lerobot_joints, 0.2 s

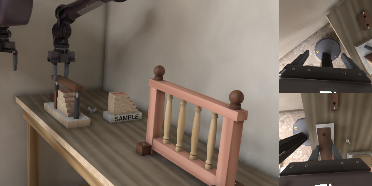R joints 90 40 -121 126 -64 -18 -62, 307 -147 163, -1 0 -100, 81 -59 0, 39. L joints -32 2 -12 136 -18 -105 42, 271 144 179, 0 -1 -100, 24 -97 1, 110. Torso joints 859. Base. Camera -1164 -1055 540, 91 33 -24, 35 -93 7
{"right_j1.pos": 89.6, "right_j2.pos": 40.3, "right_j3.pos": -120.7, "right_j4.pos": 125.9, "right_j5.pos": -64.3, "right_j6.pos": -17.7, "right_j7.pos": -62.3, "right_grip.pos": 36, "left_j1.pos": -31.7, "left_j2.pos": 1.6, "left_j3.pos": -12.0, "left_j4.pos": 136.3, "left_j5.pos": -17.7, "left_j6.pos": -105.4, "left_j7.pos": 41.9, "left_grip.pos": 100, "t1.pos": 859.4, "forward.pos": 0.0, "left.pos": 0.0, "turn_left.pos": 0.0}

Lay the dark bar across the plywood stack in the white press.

{"right_j1.pos": 89.4, "right_j2.pos": 40.3, "right_j3.pos": -120.8, "right_j4.pos": 126.1, "right_j5.pos": -64.3, "right_j6.pos": -18.4, "right_j7.pos": -61.5, "right_grip.pos": 0, "left_j1.pos": -31.7, "left_j2.pos": 1.6, "left_j3.pos": -12.0, "left_j4.pos": 136.3, "left_j5.pos": -17.7, "left_j6.pos": -105.4, "left_j7.pos": 41.9, "left_grip.pos": 100, "t1.pos": 859.5, "forward.pos": -0.1, "left.pos": 0.0, "turn_left.pos": 0.0}
